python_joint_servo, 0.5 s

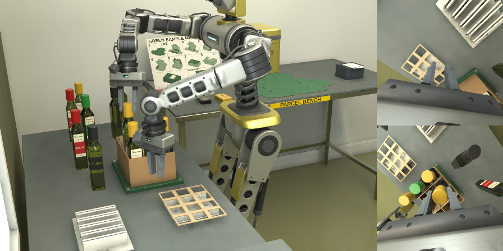R joints 100 2 -100 79 99 -70 15, 455 99 1028, 10 19 -98, 88 -48 0, 33. L joints 103 66 -123 93 -86 68 57, 437 391 922, 0 0 -100, 52 -85 0, 22. Torso joints 464. Base. Camera 714 1587 1522, -28 -89 -35, -95 31 -3
right.servo_j([1.749, 0.034, -1.750, 1.386, 1.722, -1.225, 0.268])
right.gripper.move(0.033)
left.servo_j([1.794, 1.148, -2.154, 1.631, -1.499, 1.187, 0.992])
left.gripper.move(0.022)
torso.move(0.464)
base.move(0.000, 0.000, 0.000)

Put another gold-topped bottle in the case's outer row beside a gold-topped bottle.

right.servo_j([1.669, 0.021, -1.818, 1.380, 1.658, -1.142, 0.282])
right.gripper.move(0.023)
left.servo_j([1.796, 1.150, -2.154, 1.633, -1.500, 1.189, 0.993])
